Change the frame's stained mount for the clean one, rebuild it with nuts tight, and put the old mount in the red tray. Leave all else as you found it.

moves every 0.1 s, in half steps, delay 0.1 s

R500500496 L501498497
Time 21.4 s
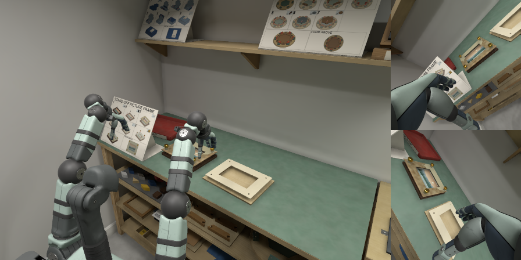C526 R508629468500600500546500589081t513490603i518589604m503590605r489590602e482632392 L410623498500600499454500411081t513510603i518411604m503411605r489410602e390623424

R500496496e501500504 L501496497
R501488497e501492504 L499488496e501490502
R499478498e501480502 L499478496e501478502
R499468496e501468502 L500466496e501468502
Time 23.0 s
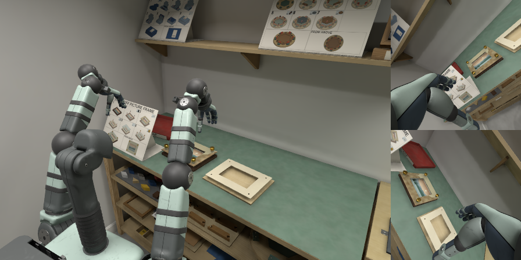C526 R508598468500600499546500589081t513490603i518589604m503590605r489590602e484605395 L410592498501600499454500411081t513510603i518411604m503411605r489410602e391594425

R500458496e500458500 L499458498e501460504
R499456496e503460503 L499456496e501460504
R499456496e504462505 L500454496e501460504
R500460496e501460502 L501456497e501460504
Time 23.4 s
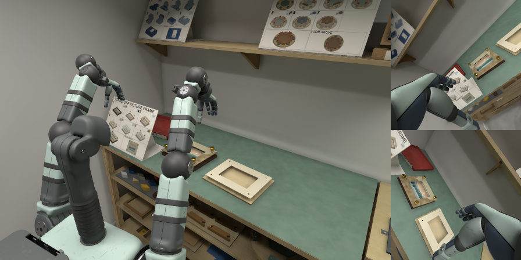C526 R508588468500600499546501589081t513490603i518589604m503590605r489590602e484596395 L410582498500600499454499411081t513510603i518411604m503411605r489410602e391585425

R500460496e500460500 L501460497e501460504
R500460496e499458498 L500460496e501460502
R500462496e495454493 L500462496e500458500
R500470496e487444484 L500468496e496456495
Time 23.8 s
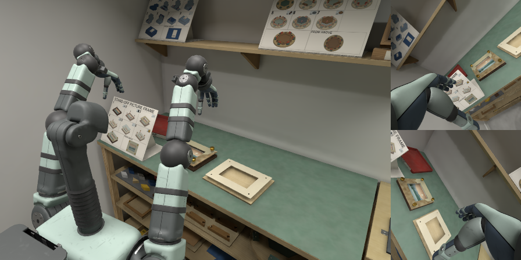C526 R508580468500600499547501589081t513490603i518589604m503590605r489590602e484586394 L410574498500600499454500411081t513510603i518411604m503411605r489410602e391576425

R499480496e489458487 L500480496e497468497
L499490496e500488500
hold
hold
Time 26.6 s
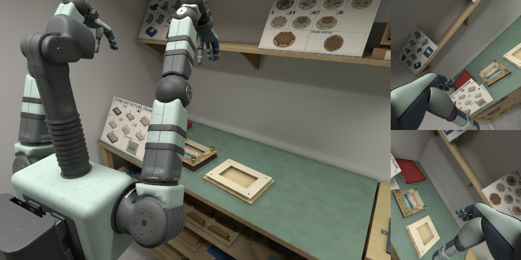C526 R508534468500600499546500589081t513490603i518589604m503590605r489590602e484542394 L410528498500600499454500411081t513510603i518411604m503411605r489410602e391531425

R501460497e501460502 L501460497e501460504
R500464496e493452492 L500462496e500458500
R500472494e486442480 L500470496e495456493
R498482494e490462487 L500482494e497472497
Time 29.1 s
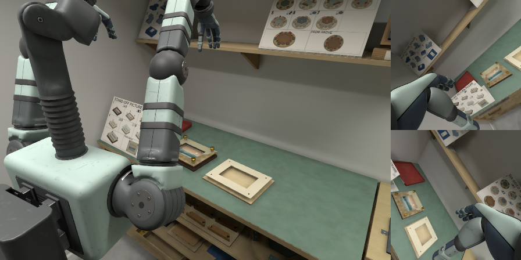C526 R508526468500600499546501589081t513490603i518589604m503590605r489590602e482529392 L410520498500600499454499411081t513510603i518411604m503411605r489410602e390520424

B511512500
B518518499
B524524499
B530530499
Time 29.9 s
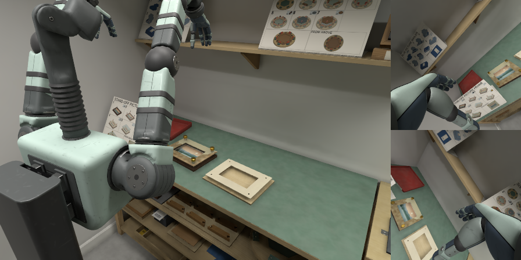C526 R499526499500600499547501588081t513490603i518589604m503590605r489590602e472529424 L401520530500600499453499412081t513510603i518411604m503411605r489410602e380520457

B547548498
B549549498
B549549498
B549550498
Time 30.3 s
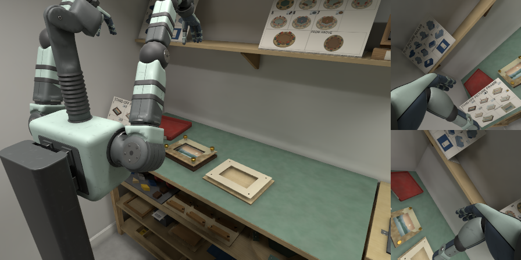C526 R491526524500600499547500588081t513490603i518589604m503590605r489590602e463529452 L394520555500600499453500412081t513510603i518411604m503411605r489410602e372520485

B547548498
B545546498
B541542499
B538539499
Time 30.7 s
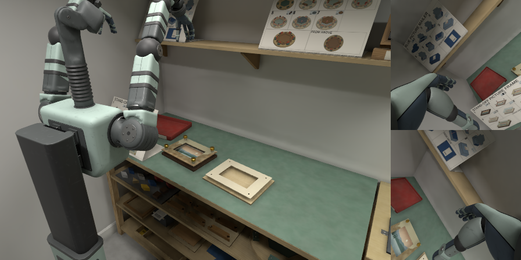C526 R483526551500600499548501588081t513490603i518589604m503590605r489590602e455529478 L386520583501600499452499412081t513510603i518411604m503411605r489410602e363520512

B534534499
B529529499
B523524499
B517518499
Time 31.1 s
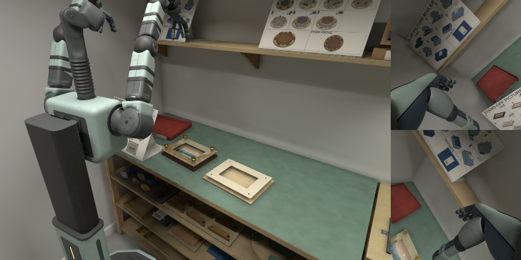C526 R478526570500600499548501588081t513490603i518589604m503590605r489590602e450529495 L380520603501600499452499412081t513510603i518411604m503411605r489410602e358520529

B511511499
B505505500
hold
hold
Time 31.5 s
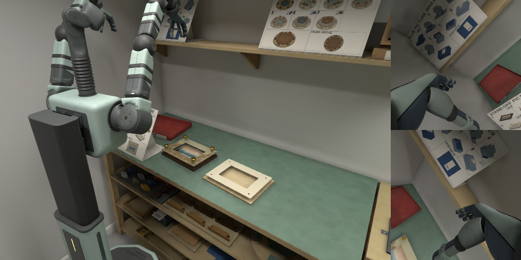C526 R476526575500600499548500588081t513490603i518589604m503590605r489590602e448529499 L379520607501600499452500412081t513510603i518411604m503411605r489410602e357520533

hold
hold
hold
hold
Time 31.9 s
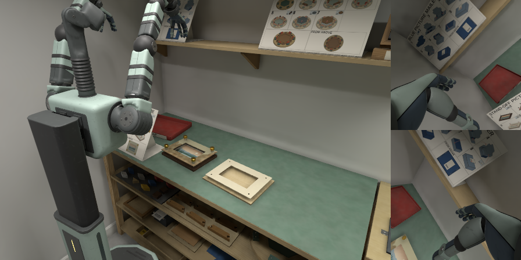C526 R476526574500600499548500588081t513490603i518589604m503590605r489590602e448529499 L379520607500600499452500412081t513510603i518411604m503411605r489410602e357520534

hold
hold
hold
E502500
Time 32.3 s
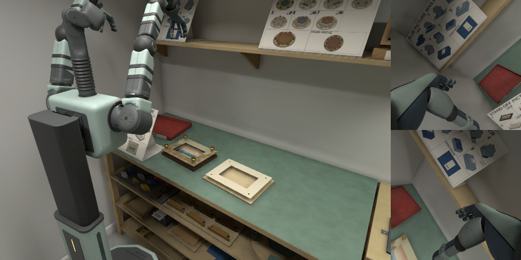C526 R476526575500600499548500588081t513490603i518589604m503590605r489590602e448529499 L379520607500600499452500412081t513510603i518411604m503411605r489410602e357520534

E517501
E544502
E573503
E589504
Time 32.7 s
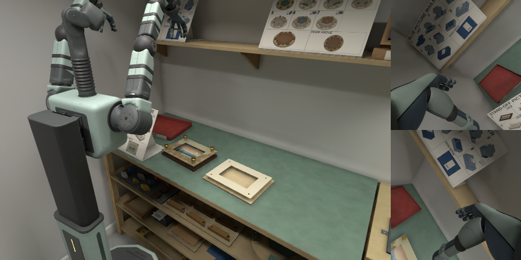C526 R476526575500600499548501588081t513490603i518589604m503590605r489590602e448529499 L379520608500600499452499412081t513510603i518411604m503411605r489410602e357520534

E583504
E557502
hold
hold
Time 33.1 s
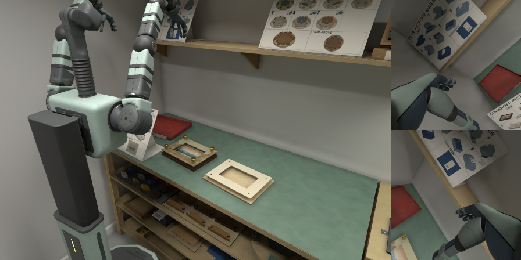C526 R476526575500600499548500588081t513490603i518589604m503590605r489590602e448529499 L379520607500600499452500412081t513510603i518411604m503411605r489410602e357520534

L501500497
hold
hold
hold
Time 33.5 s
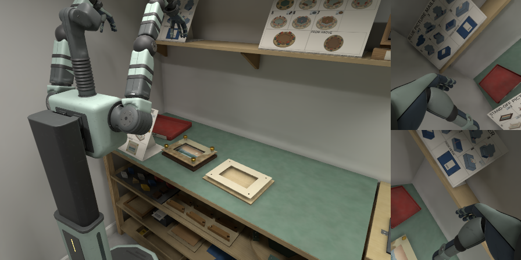C526 R476526575500600499548501588081t513490603i518589604m503590605r489590602e448529499 L379520607500600499452499412081t513510603i518411604m503411605r489410602e357520534

R502514492t500501500i500499500m500499500r500499500 L507526496498502501500t500499500i500501500m500501500r500502500
R506528490500498500500t500504501i500496501m500495500r500495500 L516554496496502502500t500496501i500504501m500505500r500505500
R508538486t500508501i500492501m500492500r500492500 L521576493495504503500t500492501i500508501m500508500r500508500
R509546484500498500500t500510501i500490501m500490500r500490500 L525588491496506505500t500490501i500510501m500510500r500510500
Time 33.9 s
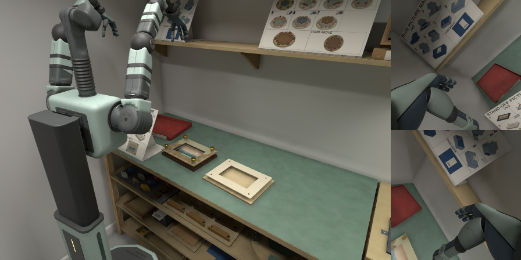C526 R478532573500600499548501588075t513496604i518582605m503583605r490583602e447525493 L383533607499600496450496414075t513504604i518418605m503417605r490417602e352519531

R511554483502496499500t500511500i500490500m500489500r500490500 L527594492496506505500t500489500i500510500m500511500r500510500
R512558484502496499500t500511500i500490500m500489500r500489500 L530596493496506505500t500489500i500510500m500511500r500511500
R513560486500496500500t500511500i500490500m500489500r500489500 L531596494495506503500t500489500i500510500m500511500r500511500
R515560485500496500500t500507500i500497500m500498500r500494500 L531596494495504503500i500504500m500502500r500506500
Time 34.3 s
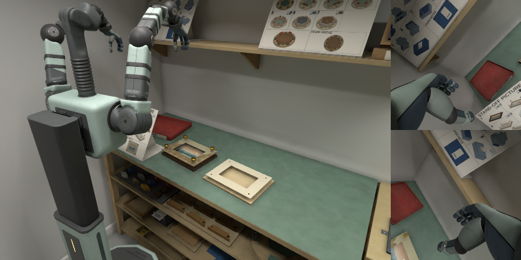C526 R480544571500600500545500589051t513507605i518571606m503571605r490571602e451520482 L388551606496600493446492416051t513493605i518429606m503429605r490429602e340521535

R514560483500496500500t501524496i500487499m500493499r500496500 L531596494495506503500t501475496i500513499m500507499r500504500
R514558483500496500500t500501500i500498500m500498500 L530596493495506503500t500499500i500501500m500502500
R512554484t500507499i500494499m500495499 L530596493495506503500t500493499i500506499m500505500
R510550485501496502500t500491501i500503500m500499500r500499500 L528596494496506505500t499510501i500497500m500500501
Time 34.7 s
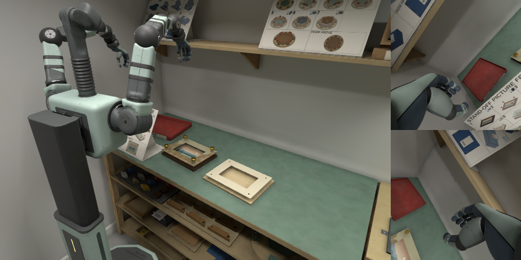C526 R483556568500600500543500590035t513518604i518564605m503567605r490568602e457519475 L395572605493599490443487419035t513482604i518435605m503433605r490432602e335525542

R508546486 L528596494496506505500
R509542488500498500500m500501501 L528594494495506503500m500499500
R509536488 L527586495495506503500
R508532489500498500500 L524578494496504502500
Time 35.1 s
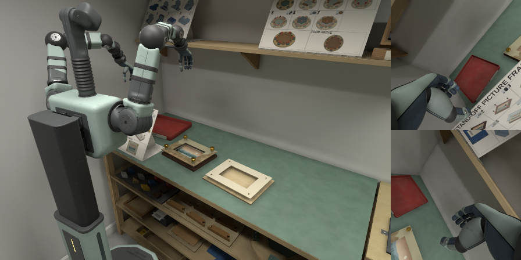C526 R485566566500600500541500591041t513513604i518566605m503567605r490567602e462519472 L401593604489598486440482422042t512488604i518434605m503433605r490433602e337529550

R506528490 L519564494496504502500e517524534
R504524491502498499500 L515552494
R502520492 L513546495498502501500
R503514494 L511536496498502501500
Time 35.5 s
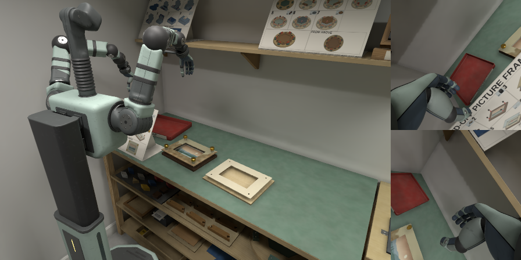C526 R486572565500600500540500592042t513512604i518566605m503567606r490567602e464520470 L405605603487598484439480424042t512488604i518434605m503433605r490433602e340534556

R502508495 L505520497
hold
hold
hold
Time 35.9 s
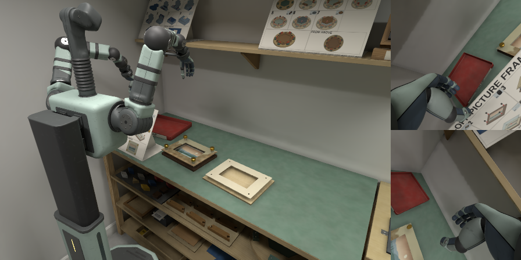C526 R486573564500600500540500592042t513512604i518566605m503567606r490567602e465520470 L406608603487598484439479424042t512488604i518434605m503433605r490433602e341534557

hold
hold
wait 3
R499498494 L500498496
hold
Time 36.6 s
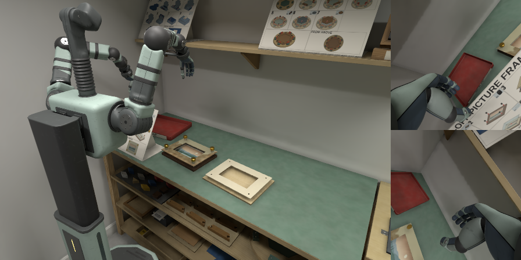C526 R486573564500600500540500592042t513512604i518566605m503567606r490567602e465520469 L406608603487598484439479424042t512488604i518434605m503433605r490433602e341534557

hold
L498498496
hold
L498502496t501501500i500498500m500499500r500499500
L494516489
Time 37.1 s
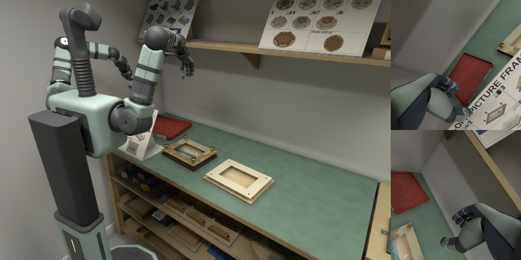C526 R486573564500600500540500592042t513512604i518566605m503567606r490567602e465520469 L406608603487598484439479424043t512488604i518433605m503433605r490432602e340534557

L492534482
L489546481t500501500
L489550483
L491546487
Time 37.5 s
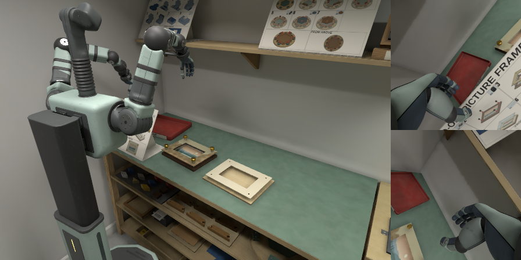C526 R486573564500600500540500592042t513512604i518566605m503567606r490567602e465520469 L404617600487598484439479424045t513489604i518432605m503432605r490432602e338537559

L494540489500502500500
L495530491
L496520493
L497510495
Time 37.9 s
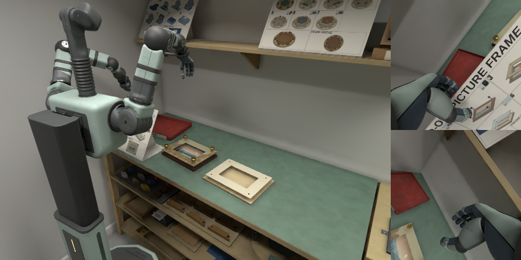C526 R486573564500600500540500592042t513512604i518566605m503567606r490567602e465520469 L403624598487598484438479424045t513489604i518432605m503432605r490432602e338539561

hold
hold
hold
Lt500496500i500504500m500504500r500503500
Lt500495500i500505500m500505500r500505500
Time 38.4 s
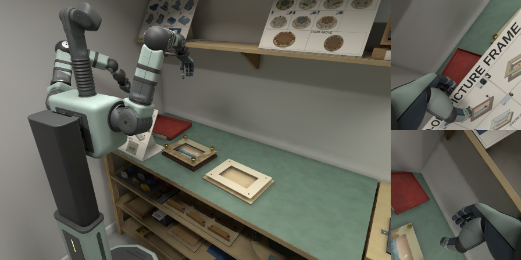C526 R486573564500600500540500592042t513512604i518566605m503567606r490567602e465520469 L403625598487598484438479424043t513489604i518433605m503433605r490432602e338539561

Lt500495500i500505500m500505500r500505500
Lt500496500i500505500m500505500r500505500
Lt500496500i500505500m500505500r500505500
Lt500496500i500505500m500505500r500505500
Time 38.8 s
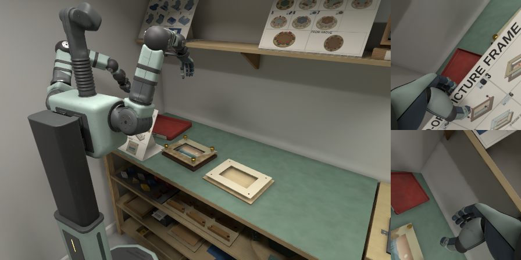C526 R486573564500600500540500592042t513512604i518566605m503567606r490567602e465520469 L403625598487598484438479424033t513484604i518439605m504439605r490438602e338539561

Lt500496500i500505500m500505500r500505500
Lt500496500i500505500m500505500r500505500
Lt500496500i500505500m500505500r500505500
Lt500495500i500505500m500505500r500505500
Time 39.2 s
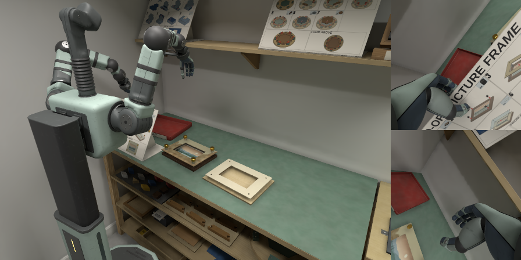C526 R486573564500600500540500592042t513512604i518566605m503567606r490567602e465520469 L403625598487598484438479424022t513479605i518445605m504445605r490444602e338539561

Lt500495500i500505500m500505500r500505500
Lt500495500i500505500m500505500r500505500
Lt499495500i500505500m500506500r500506500
Lt499495500i500506500m500506500r500506500
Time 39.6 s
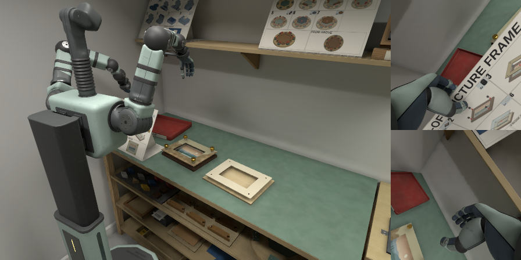C526 R486573564500600500540500592042t513512604i518566605m503567606r490567602e465520469 L403625598487598484438479424009t513473605i518451606m504452606r490451603e338539561

Lt500495500i500506500m500506500r500506500
Lt500495500i500506500m500505499r500505499
Lt500495500m500502499r500502499
Lt501493498i500505498m500503499r500502499
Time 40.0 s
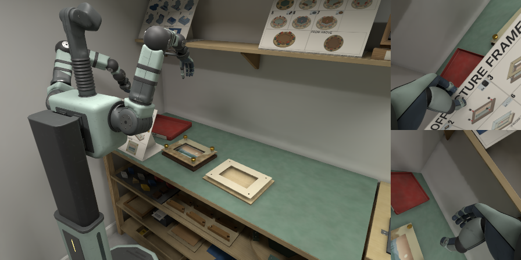C526 R486573564500600500540500592042t513512604i518566605m503567606r490567602e465520469 L403625598487598484438479424001t512470605i518456606m503456606r489456603e338539561

Lt502482492i499510495m500505497r500502499
Lt504472486i498515493m500507496r501503499
Lt504470484i498515492
Lt504471486m501506497
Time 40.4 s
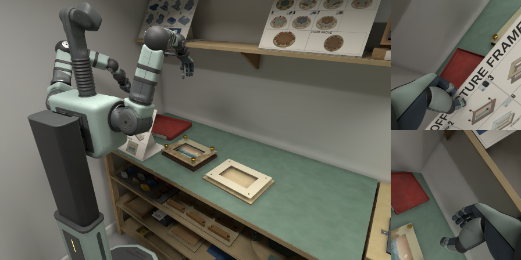C526 R486573564500600500540500592042t513512604i518566605m503567606r490567602e465520469 L403625598487598484438479424000t513469604i518458605m503458605r490457602e338539561

Lt504473486r500503498
Lm502508496r500504498
L496494493
L491490487
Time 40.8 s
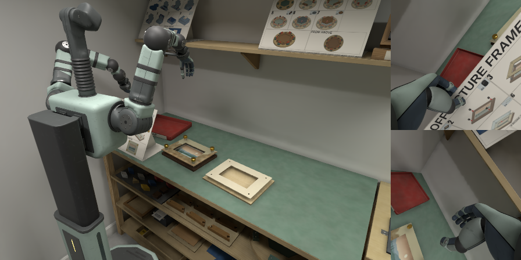C526 R486573564500600500540500592042t513512604i518566605m503567606r490567602e465520469 L403625598487598484438479425000t513467604i518457605m504457605r489456602e338539561

L482484476
L470476462
L463472454
L460474451e454492475
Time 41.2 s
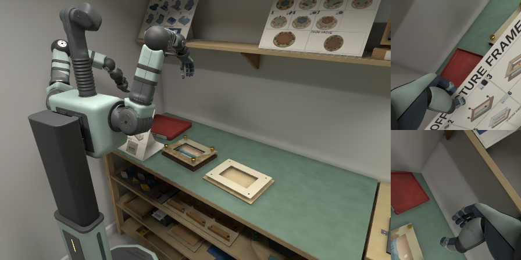C526 R486573564500600500540500592042t513512604i518566605m503567606r490567602e465520469 L398621592487598484438480425000t513467604i518457605m505457605r489456602e330537556

L467472457e461494478
L476464470e474492478
L488448482499498503500e484486475
L497428490e487490480
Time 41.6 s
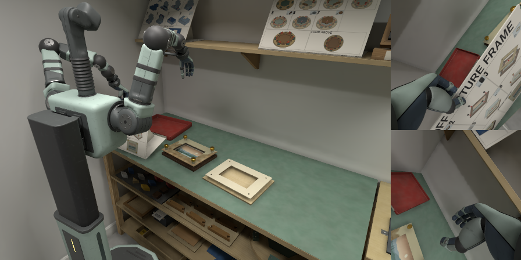C526 R486573564500600500540500592042t513512604i518566605m503567606r490567602e465520469 L392615585487598484438480424000t514467604i518457605m505458605r490458601e323535551

L509416495e497494490
L522418499e514494501
L540436503500508500500t502474487i498516492m499507496r500501500e533498514
L557464508500520500500e546498521
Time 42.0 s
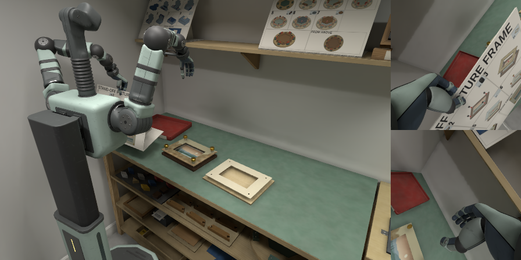C526 R486573564500600500540500592042t513512604i518566605m503567606r490567602e465520469 L394598585487598484438479424000t514467604i518457605m505458605r490459601e325534550

L571484509498526501500
L581494510500528500500
L585498510500526500500
L585500510500526500500
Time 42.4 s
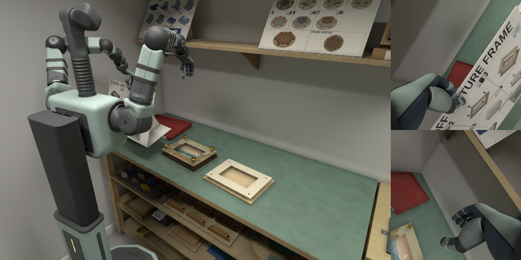C526 R486573564500600500540500592042t513512604i518566605m503567606r490567602e465520469 L410595588483598487425479437000t513467604i518457605m504458605r489458602e339533554

L585500510499526498500
L585498513501526497500
L577498512502524499500
L569500510500520500500
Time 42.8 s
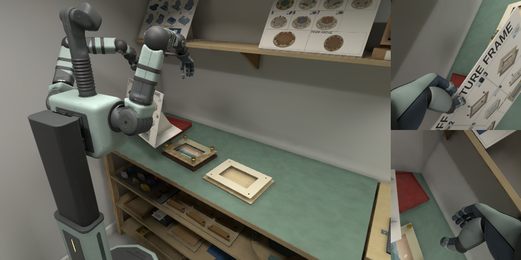C526 R486573564500600500540500592042t513512604i518566605m503567606r490567602e465520469 L429595591481598490414479453000t513467604i518457605m504458605r489458602e356534556

L558498507500518500500
L546496505502516499500
L529498502502510499500
L511498499
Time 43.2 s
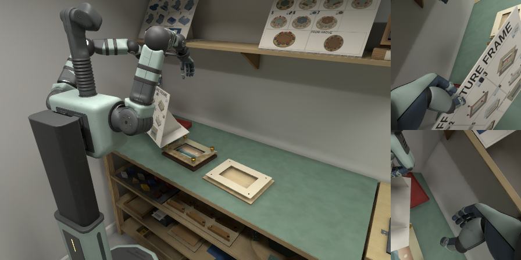C526 R486573564500600500540500592042t513512604i518566605m503567606r490567602e465520469 L441596593480598493409479464000t513467604i518457605m504458605r489458602e367536556

hold
hold
hold
hold
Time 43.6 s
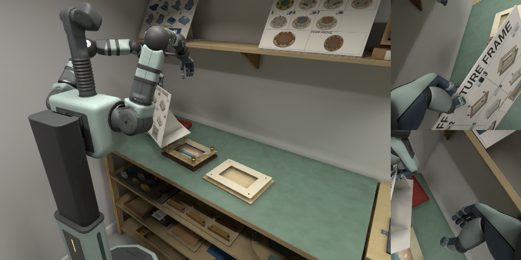C526 R486573564500600500540500592042t513512604i518566605m503567606r490567602e465520469 L441596593480598493409479465000t513467604i518457605m504458605r489458602e367537556

hold
B499495497
B498486493
B497475488
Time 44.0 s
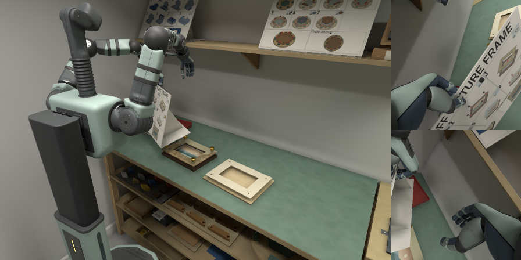C526 R488573563501600500541500591042t513512604i518566605m503567606r490567602e467520467 L443596592481598493408479466000t513467604i518457605m504458605r489458602e370537555

B495465482
Lt501474487m500506497 B493457477
B492450474
L501496494500500500500 B492445472
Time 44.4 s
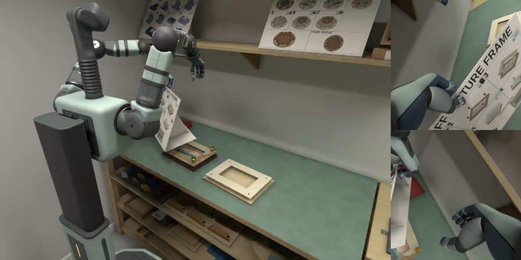C526 R506573547500600500545500589042t513512604i518566605m503567606r490567602e481520450 L463596579480598494407479471000t513467604i518457605m504458605r489458602e390536544

R494498499 B491442470
B490441469
B490441470
L496496495 B491444471
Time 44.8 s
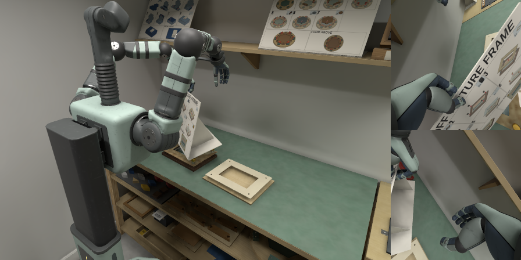C526 R533573520500600500553500585042t513512604i518566605m503567606r490567602e499520426 L493596556479598496404479479000t513467604i518457605m504458605r489458602e417537528

B492447473
B493453475
B494461479
B496470484
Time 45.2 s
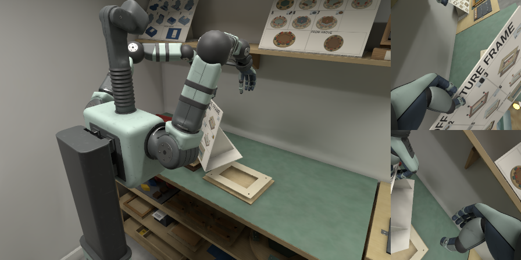C526 R555573493500600501560500580042t513512604i518566605m503567606r490567602e512520405 L518596532479598498403479487000t513467604i518457605m504458605r489458602e438537512

B497479490
B499489495
B501494497
B504490494
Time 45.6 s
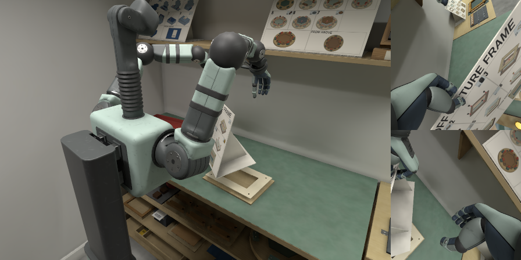C526 R561573484500600501562499578042t513512604i518566605m503567606r490567602e516520399 L526596524479598498403479490000t513467604i518457605m504458605r489458602e444537508

B507480489
B510469483
B513460478
B516452474
